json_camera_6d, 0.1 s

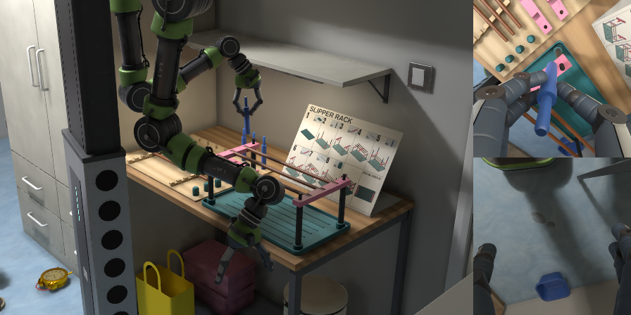R 20 303 1657, 0 92 39, 89 -18 42, 126, tips 0 -75 146, 12 74 147, -12 74 147. L 39 -162 2197, 0 92 39, 100 1 -4, 8, tips 0 11 145, 12 -14 147, -12 -13 146. Base. Camera 1007, 0 -92 -39
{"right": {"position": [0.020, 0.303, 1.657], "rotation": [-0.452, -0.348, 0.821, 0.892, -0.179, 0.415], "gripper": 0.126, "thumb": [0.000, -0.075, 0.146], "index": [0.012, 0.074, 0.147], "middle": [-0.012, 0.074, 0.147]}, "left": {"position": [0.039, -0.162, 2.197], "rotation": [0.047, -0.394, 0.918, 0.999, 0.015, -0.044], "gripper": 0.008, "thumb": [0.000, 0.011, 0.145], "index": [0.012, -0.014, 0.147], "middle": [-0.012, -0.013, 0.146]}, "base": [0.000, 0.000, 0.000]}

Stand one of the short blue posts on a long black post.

{"right": {"position": [0.020, 0.302, 1.658], "rotation": [-0.452, -0.349, 0.821, 0.892, -0.179, 0.415], "gripper": 0.126, "thumb": [0.000, -0.075, 0.146], "index": [0.012, 0.074, 0.147], "middle": [-0.012, 0.074, 0.147]}, "left": {"position": [0.042, -0.164, 2.186], "rotation": [0.047, -0.388, 0.921, 0.999, 0.014, -0.045], "gripper": 0.000, "thumb": [0.000, -0.003, 0.138], "index": [0.012, 0.001, 0.141], "middle": [-0.012, -0.002, 0.141]}, "base": [0.000, 0.000, 0.000]}
